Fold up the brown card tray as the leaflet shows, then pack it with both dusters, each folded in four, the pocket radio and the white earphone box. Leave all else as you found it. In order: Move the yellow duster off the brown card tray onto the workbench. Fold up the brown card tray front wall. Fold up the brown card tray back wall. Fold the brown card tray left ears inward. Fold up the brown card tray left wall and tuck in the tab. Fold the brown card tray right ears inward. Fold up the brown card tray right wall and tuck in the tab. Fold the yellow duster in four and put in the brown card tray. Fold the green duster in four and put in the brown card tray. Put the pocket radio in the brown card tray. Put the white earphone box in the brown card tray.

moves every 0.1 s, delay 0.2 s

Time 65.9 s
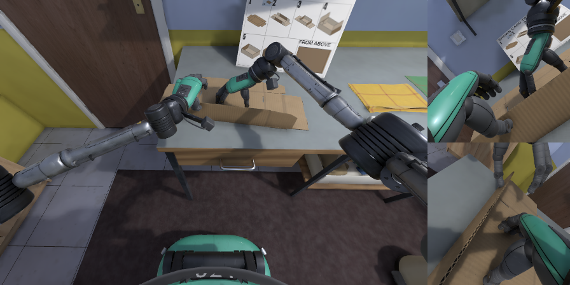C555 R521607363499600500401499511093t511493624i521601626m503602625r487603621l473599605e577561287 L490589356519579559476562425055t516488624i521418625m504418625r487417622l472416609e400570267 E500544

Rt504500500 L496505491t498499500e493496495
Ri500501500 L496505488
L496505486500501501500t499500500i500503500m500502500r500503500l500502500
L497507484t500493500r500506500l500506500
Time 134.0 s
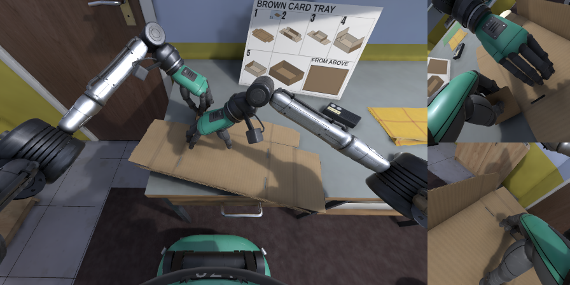C555 R498602315499600500400499502096t515487623i521606624m504606625r487607621l472604602e591572273 L485593344500600500404500528000t515452619i522441626m504442625r488443622l472412610e420563286 E500544

R487501498 L481502501500494500500
R487501497500498500500 L482502501500494500500
R488501497500498500500 L481502501500494501500
R488501498500498500500 L481502501501494501500
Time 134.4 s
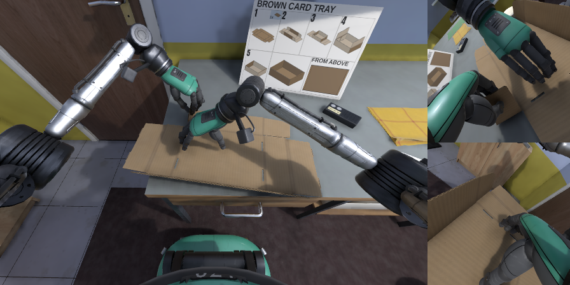C555 R493602314499600500400499499096t515487623i521606624m504606625r487607621l472604602e587573275 L477593344500600500402500520000t515452619i520441626m505442625r488443621l472412610e415564283 E500544

R488502498500498500500 L481502500501494500500
R488501497 L481502500500494500500
R488501497500498500500 L481502500500495500500e485497493
R488501498500498500500 L481502500500495500500
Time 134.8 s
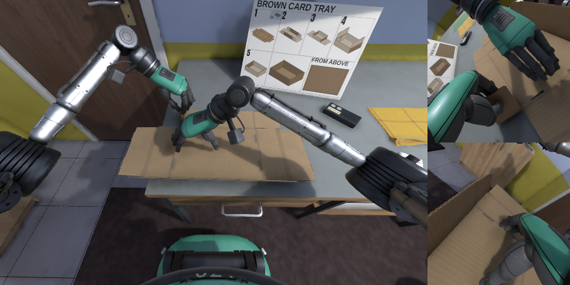C555 R488603313499600500400499497096t515487623i521606624m504606625r487607621l472604602e583573277 L470593345500600500401500512000t515452619i520440626m505442625r488444621l472412610e410564279 E500544

R489502498500498500500 L481502500501494501500
R489501497500498500500 L481502500501494501500
R489501497500498501500 L481502500500494500500
R489501498500498501500 L481502499500494500500
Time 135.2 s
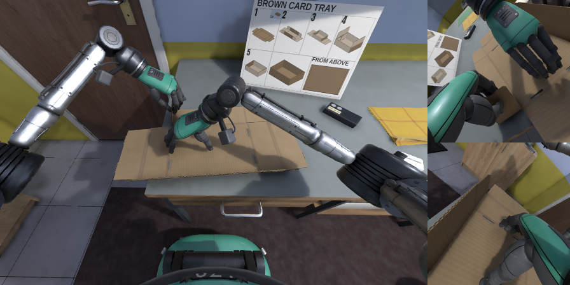C556 R483602312499600500400499494096t515487623i521606624m504606625r487607621l472604602e579573278 L462593344500600500400500504000t515452619i520440626m505442625r488444621l472412610e404563276 E500544

R490501498500498500500 L482502499500494500500
R491501498500498500500 L482502499500494501500m500511494r500503499
R490501497500498500500 L482502500500494501500
R491502498500498500500 L483502500501495501500
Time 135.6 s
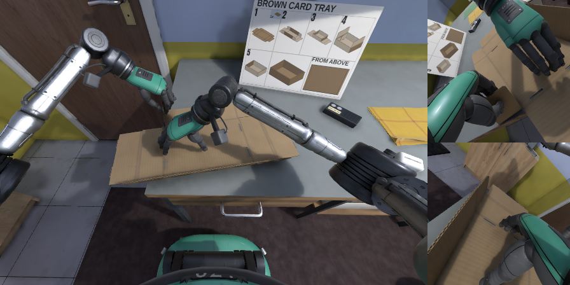C556 R479602311499600500400498491096t515487623i521606624m504606625r487607621l472604602e575573280 L455593344500600500400500496000t515452619i520440626m504442625r488444621l472412610e400563272 E500544

R492501499 L485502499501496500500
R494501499500499500500 L488502499500496500500
R495501499501499500500 L490502499500496500500
R497501499 L492502500
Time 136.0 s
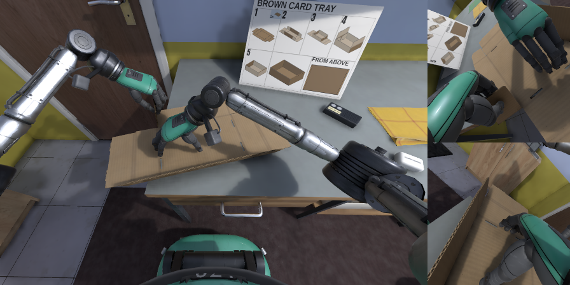C556 R476603311499600499401499488096t515487623i521606624m504606625r487607621l472604602e573573281 L449593344500600500401500489000t515452620i520440626m504442625r488444621l472412610e397563269 E500544

hold
R499501500
hold
hold
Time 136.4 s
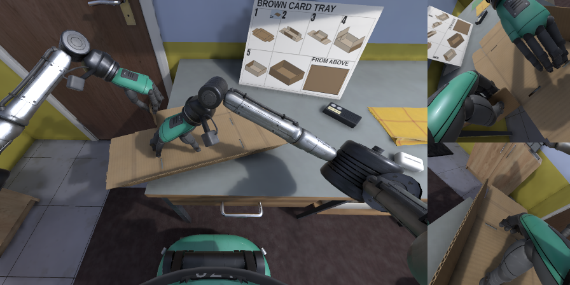C556 R475603311499600500401499488096t515487623i521606624m504606625r487607621l472604602e572573281 L447593344501600500401501488000t515453620i520440626m504442625r488444621l472412610e396563268 E500544

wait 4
Lt501478487i500518492r500503499
hold
hold
R500502500500499500500 L499502500i499517493
R501503500500498500500
R503505501499496500500
R504507501499495501500
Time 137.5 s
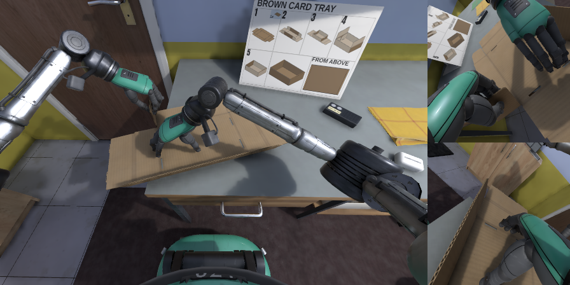C556 R475603311499600500401499487096t515487623i521606624m504606625r487607621l472604602e572573281 L447593344501600500401501487000t515453620i523440625m504442625r488444621l472412610e396563268 E500544

R505509501500495501500
R504510501500495500500 Lt500480489i498515495m501510494
R503509501500496500500 L499502500500500501500t499484492i498512496m501509495r500502499
R501508500 Lt499489495i499509497m500506497
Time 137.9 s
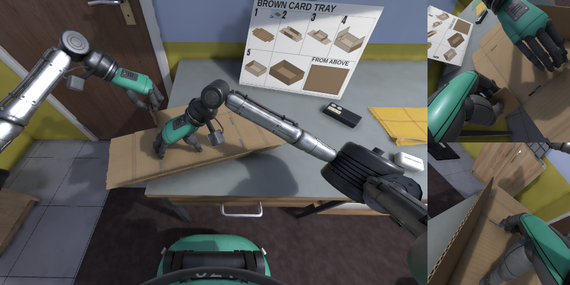C556 R477606311498600499402498480096t515487623i521606624m504606625r487607621l472604602e572574280 L447593344501600500401501487000t516453620i523440626m504442625r488444621l472412610e396563268 E500544

R500507500 L499502500500499501500t500496498i500503499m500503499r500501500
R500507500 L499503500500497501500t500500499i501500500m499500500r500499500
L498503500500496500500t500501500i500499500m500499500
Rt500502501 L498502500500496500500t500499500
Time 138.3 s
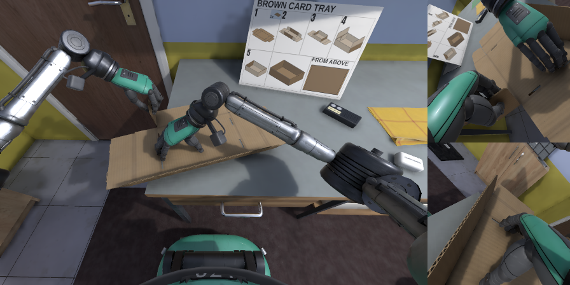C555 R477607311498600500403498478096t515486622i521606624m504606625r487607621l472604602e572574280 L447593344500600500401500485000t515455620i523439626m504442625r487444622l472412610e395563268 E500544

Rt500503501 L499502501500496500500t500499500i500499500m500499500r500499500l500498499
Rm500501501 L499501501500496500500t500501500i500497500m500497500r500497500l500496499
L498501501500495500500t500511502i500494500m500492500r500494499l501496499
Rt500503501 L498501501500495500500i499498499m500496499r500493500l500497499
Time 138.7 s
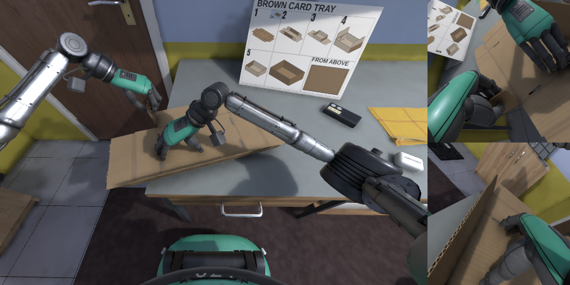C555 R477607311498600500403498478096t515486622i521606624m504606625r487607621l472604602e572574280 L446593344500600500402500480002t515456621i523438626m504440626r487442622l472413610e394563267 E500544

L497501500500496500500t500515503i499495500m500493500r500494500l501496498
R501507500t499503500 L496501500500497500500t500508502i499499500m500499500r500495501l500495498
L494501499t500510501i499494500m500494500r500492500l500491496
Rt499504500 L493501498501499500500t500505501i499498500m500498500r500496500l500496499
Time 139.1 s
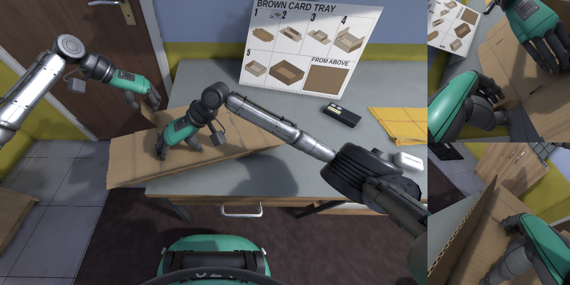C555 R477607311498600500403498478096t515487623i521606624m504607625r487607621l472604602e572574280 L445593344500600500403500474023t515470624i522433626m504433625r487434621l473407608e393563265 E500544

Rt500505501 L492501498t500508500i499494500m500493500r500493500l500494497
Rt500506502m499499500 L492501498t500503500i500498500m500498500r500498500l500499500
Rt500508502 L492500498t500507500i500494500m500494500r500494500l500496498
L491501497t500503500i500498500m500498500r500498500l500499500
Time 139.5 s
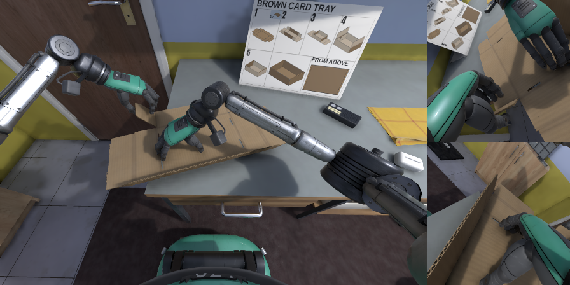C555 R477607311498600500402498478096t515487622i521606624m504607625r487607621l472604602e572574280 L442593343500600501404500473036t515478624i521428625m504427625r487427622l472400605e391562263 E500544

Rt500507501 L490502498t500507500i500493500m500494500r500494500l500497498
Rt500506501 L489503499t500503500i500498500m500498500r500498500l501500500
Rt499505501m500498501 L488505499499500500500t500507500i500494500m500494500r500494500l500496498
L487506499t500502500i500498500m500498500r500498500l500498499
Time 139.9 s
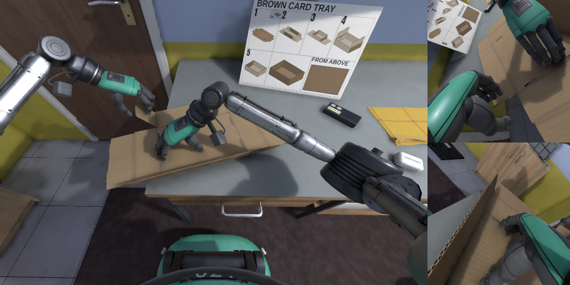C555 R477607311499600500403499478096t515488622i521606624m504608625r487607621l472604602e572574280 L438593342500600501404500473046t515484624i521422625m504423625r487422622l472400605e389562261 E500544

Rm500497501 L487507499t500506500i500494500m500494500r500494500l499496498
Rt499505501 L487507499t500502500i500498500m500498500r500498500l500499500
L487508499t500505500i500495500m500495500r500495500l500498499
L488509498t500502500i500498500m500498500r500498500
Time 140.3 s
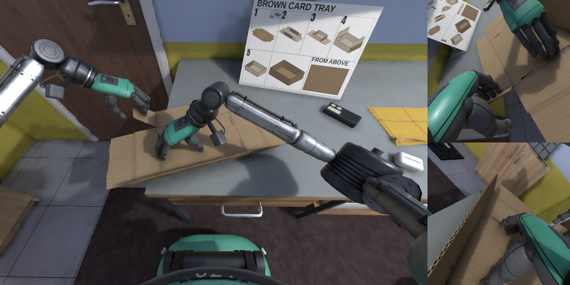C555 R477607311498600500402498478096t515487622i521606624m504607625r487607621l472604602e572574280 L432595341500600500404500473056t515488624i521418626m504418625r487417622l472396603e388561259 E500544

Rm500497500 L489510498t500503500i500497500m500497500r500497500
L490511498t500502500r500498500l500501501
L491512498l500502501
L492513498l500503502
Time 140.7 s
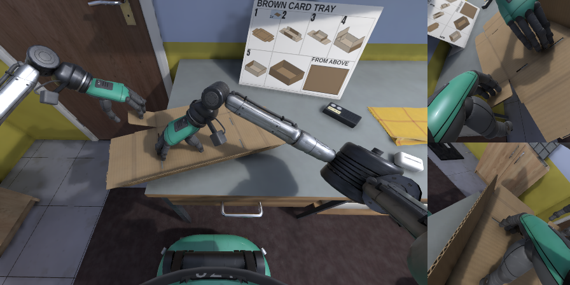C555 R477607311498600500402498478096t515487622i521606624m504607625r487607621l472604602e572574280 L428598340500600500404500473062t515491624i521415626m504414625r487414622l472395602e387562257 E500544

L493513499m501500500l500503502
L495513499l500503502
Rm500497501 L496512500l500504502
L497512500l500504502
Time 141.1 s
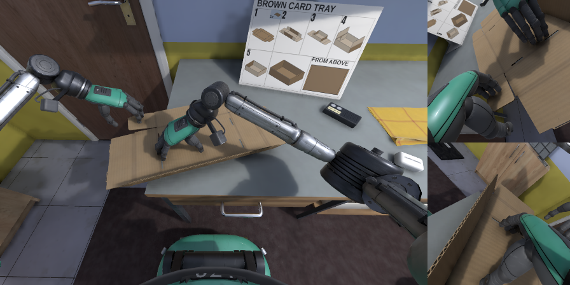C555 R477607311499600500402499478096t515487622i521606624m504607625r487607621l472604602e572574280 L425603340500600500404500473063t515492624i521415626m504414625r487414622l472399604e386562255 E500544

L498512500
L498511500l500503501
L499508500l501503502
Lm499500500l501504502
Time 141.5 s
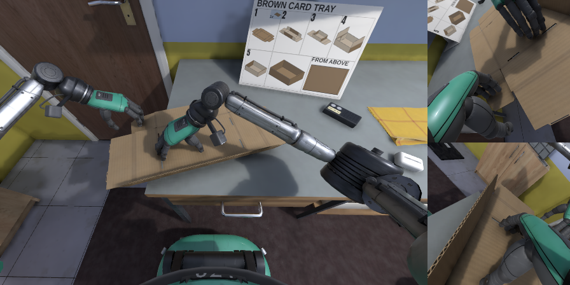C555 R477607311498600500402498478096t515487622i521606624m504607625r487607621l472604602e572574280 L424607339500600500404500473063t515492624i521415626m505414625r487414622l472404606e386563255 E500544

Ll500504502
Ll500504502
Ll500504501
L499502501
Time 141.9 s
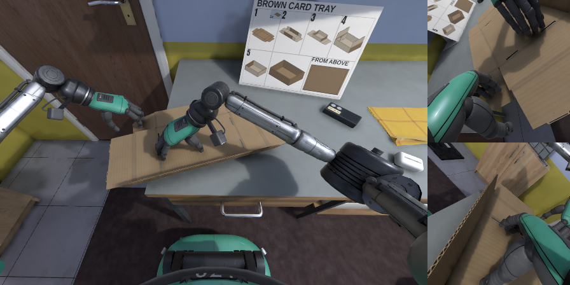C555 R477607311498600500402498478096t515487622i521606624m504607625r487607621l472604602e572574280 L424608339499600500404500473063t515492624i521415626m504414625r487414622l472409609e386564255 E500544

Rm500496501
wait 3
L500502500
L500505500
L500508501
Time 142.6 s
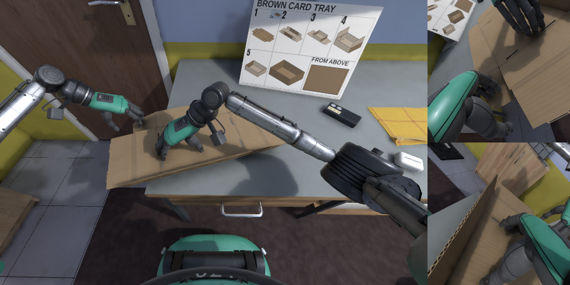C555 R477607311498600500402498478096t515487622i521606624m504606625r487607621l472604602e572574280 L424608339499600500404500473063t515492624i521415626m504414625r487414622l473411609e387564255 E500544

L500509501
L501509501m501500500e500499500
L501509501e500499500
L501508501
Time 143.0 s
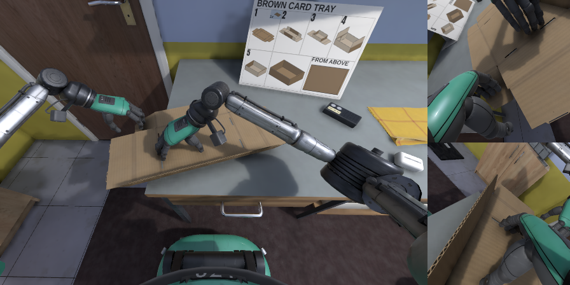C555 R477607311498600500402498478096t515487622i521606624m504607625r487607621l472604602e572574280 L424611339500600500404500473063t515492624i521415626m504414625r487414622l473411609e387564255 E500544

Rt498506501 L501507500
Lm500501500
Rm501496501
hold
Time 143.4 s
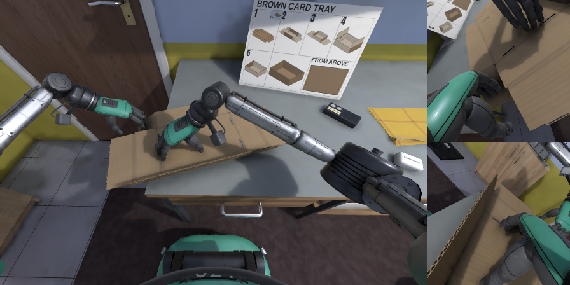C555 R477607311498600500402498478096t515487622i521606624m504607625r487607621l472604602e572574280 L425613340499600500404499473063t515492624i521415626m505414625r487414622l473411609e387565255 E500544

Rt498505501
Lm500499500
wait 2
L500502501
L500503501m499500500
L501505501
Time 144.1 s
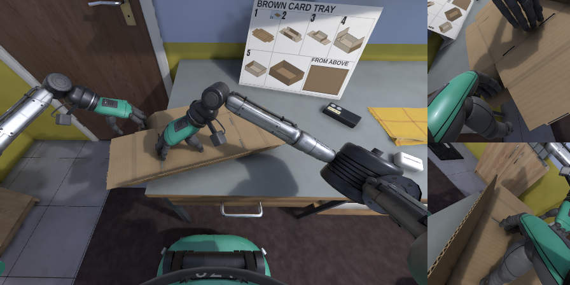C555 R477607311498600500402498478096t515487622i521606624m504606625r487607621l472604602e572574280 L424613340499600500404499473063t515492624i521415626m505414625r487414622l473411609e387565255 E500544

L502507501
L503509501
Rm500497500 L503510501
L504510502m500499500
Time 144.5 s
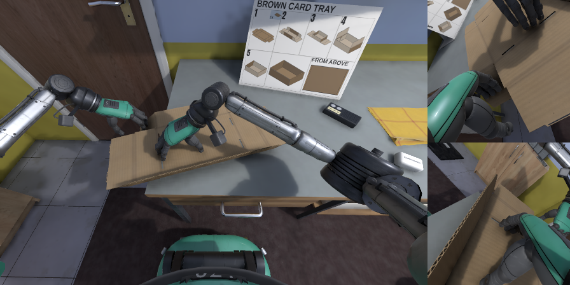C555 R477607311498600500402498478096t515487622i521606624m504606625r487607621l472604602e572574280 L425615340499600500404500473063t515492624i521415626m504414625r487414622l473411609e388566255 E500544

L504508502
L502506502
Rm500497501 Lm501499500
L500503500
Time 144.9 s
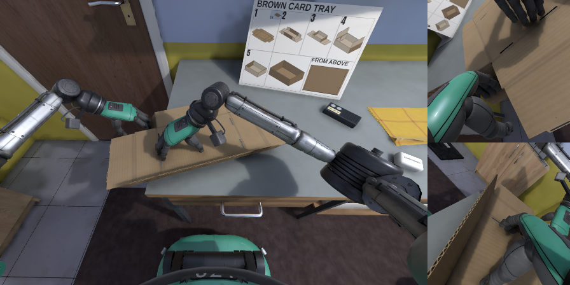C555 R477607311498600500402498478096t515487622i521606624m504606625r487607621l472604602e572574280 L427617340500600500404500473063t515492624i521415626m504414625r487414622l473411609e389567256 E500544

hold
hold
L500501501
Rm500498501
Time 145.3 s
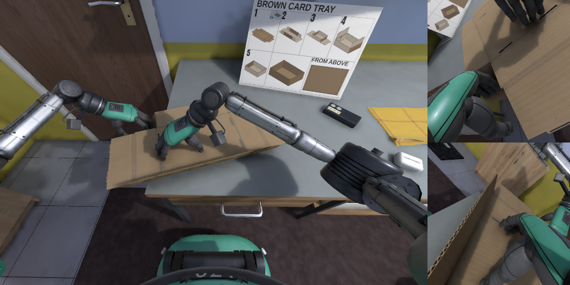C555 R477607311498600500402498478096t515487622i521606624m504606625r487607621l472604602e572574280 L427618340499600500404499473063t515492624i521415626m504414625r487414622l473411609e389567256 E500544

Lm500500501
Rt499505501
hold
Lm499500500
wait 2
Rm500498500 L499500500m500500499
L498497500
L496493500
L495489499m500498500
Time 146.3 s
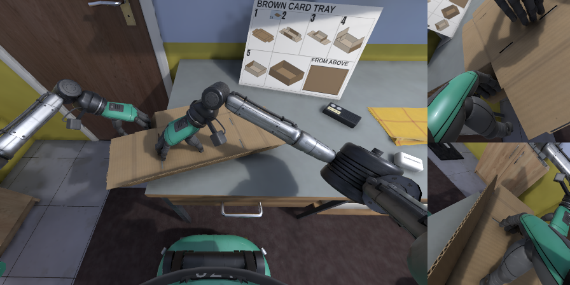C555 R477607311498600500402498478096t515487622i521606624m504606625r487607621l472604602e572574280 L426617340499600500404500473062t515492624i521415626m504415625r487414622l473411609e389567255 E500544

L495485499
L496483499m500499500
Rm500499501 L498482500500499500500
L500481501500497500500m500501500l500501500
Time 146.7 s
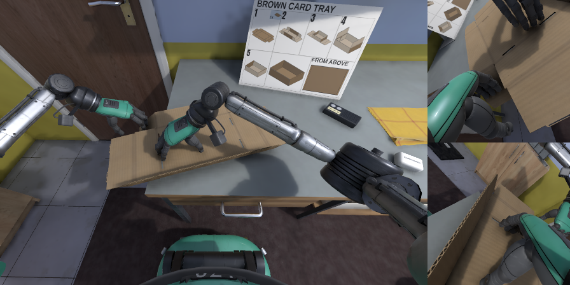C555 R477607311498600500402498478096t515487622i521606624m504606625r487607621l472604602e572574280 L425611340499600500404500473063t515492624i521415626m504414625r487414622l473411609e387564255 E500544

L504480502499494501500
L506480503498491503500t500498500i500501500r500501500
L508482504498488504500t500499500m500501500
L509485506498485504500t500498500l500501500
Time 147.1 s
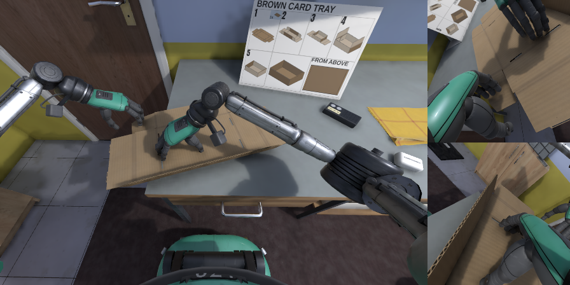C555 R477607311498600500402498478096t515488622i521606624m504606626r487607621l472604602e572574280 L425603340498600500406498467063t515492624i521415626m504414625r487414622l473412609e386562255 E500544

Rm500499500 L509489508497483504500t500499500
Rt499505501 L509493509496483504500m500501500r500501500
L509496510495482505500
L508497510495482505500i500501500m500501500r500501500
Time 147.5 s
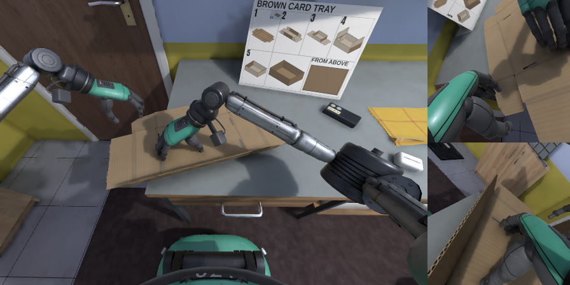C555 R477607311498600500402498478096t515488622i521606624m504606625r487607621l472604602e572574280 L429596342493600495415491448060t515491624i521415626m504415625r487414622l473413609e386560257 E500544

L509497511495482505500
L508497510495482505500t500498500r500501500l500501500
L509497510496482505500t500494500i500503500m500502500
L508497511496482504500t500499500i500501500m500501500r500501500
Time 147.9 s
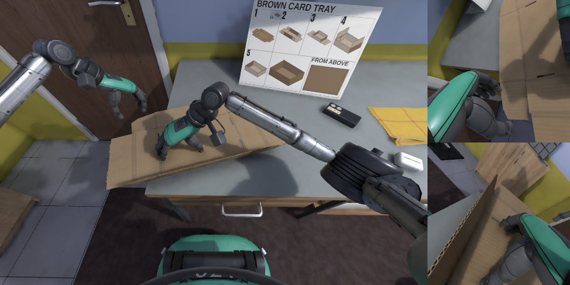C555 R477607311498600500402498478096t515488622i521606624m504606625r487607621l472604602e572574280 L432595346488598485432481429060t515490624i521416626m504416625r487415622l473413609e390560263 E500544

L508499510495482504500e511496517
L508500510495482504500
L509502510495482504500
L510504509495482502500r500501500l500501500
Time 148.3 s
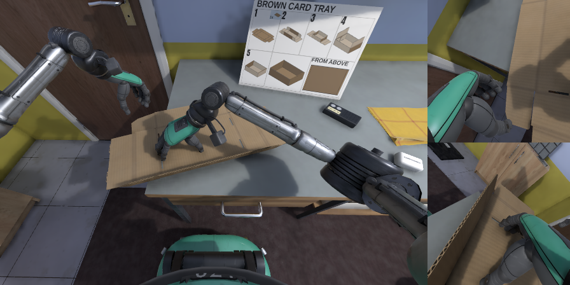C555 R477607311498600500402498478096t515488622i521606624m504606625r487607621l472604602e572574280 L436593349487596475454472416056t515488624i521417626m504417625r487416622l473414609e394559270 E500544

L510506508494482501500
L510508507494482501500
L510508508494482501500
L510509508495482501500t500499500i500501500m500501500
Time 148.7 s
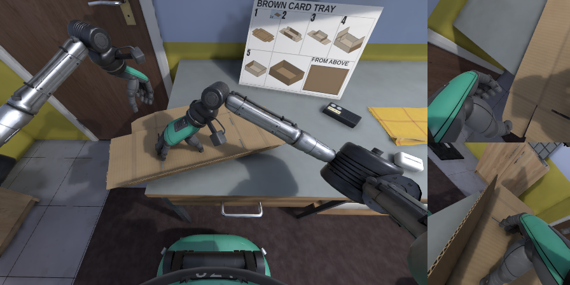C555 R477607311498600500402498478096t515488622i521606624m504606625r487607621l472604602e572574280 L440594352493593464478463410057t515489624i521417626m504417625r488417622l473415609e401560276 E500544

L510508508495482501500
L510509507495483501500
Rm499500500 L509510506495484500500
L507512505496486500500
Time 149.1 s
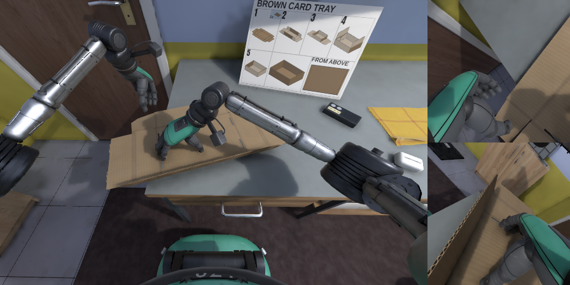C555 R477607311498600500402498478096t515488622i521606624m504606625r487607621l472604602e572574280 L444597355502590456502456410056t515488624i521418626m504418625r488417622l473415609e408560281 E500544

Rm499500501 L505515503497489500500
L504517501498492500500
L503518501499494500500
L502515501499496500500
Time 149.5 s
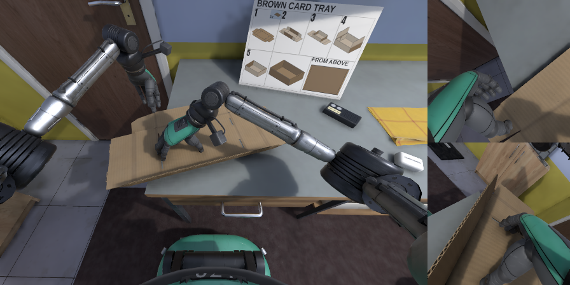C555 R477607311498600500403498478096t515488622i521606624m504606625r487607621l472604602e572574280 L448602356510587452519451415055t515488624i521418626m504418625r488417622l473415609e412561282 E500544

L502511500499497500500
L501506500
hold
hold
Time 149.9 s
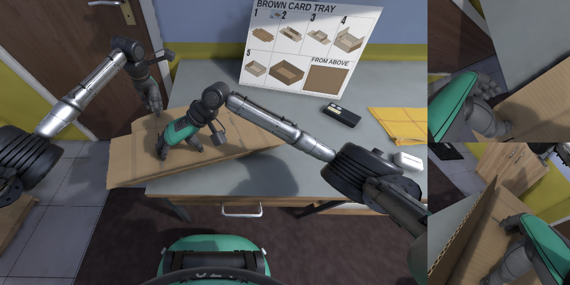C555 R477607311498600500403498478096t515488622i521606624m504606626r487607621l472604602e572574280 L449606356513587452524450417055t515488624i521418626m504418625r488417622l473415609e413563282 E500544

hold
Rm500500499
hold
hold
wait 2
